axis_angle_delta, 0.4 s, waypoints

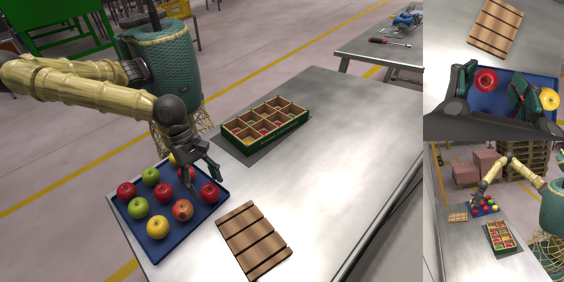R 810 -253 98, 44 1 -90, 4 -100 0, 72. Camera 1171 -386 599, -67 33 -67, 55 82 -14

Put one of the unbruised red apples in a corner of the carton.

position: 0.4 1.0 -2.5
